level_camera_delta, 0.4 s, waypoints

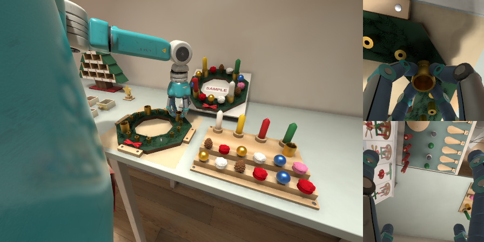R 512 -93 -59, 0 100 0, -55 0 83, 126, tips 0 -73 123, 72 0 123, 0 72 123, -72 0 123. L -10 278 521, -1 100 -1, 83 1 56, 23, tips 0 18 123, 18 0 123, 0 -18 123, -18 0 123. Base. Head 57 31. Camera 314, 0 51 86, 100 0 0

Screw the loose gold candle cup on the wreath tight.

R500500500500500500500t500500500i500500500m500500500 L500499499500467500508t500504500i504500500m500495500r496500500 B500500500 E496500
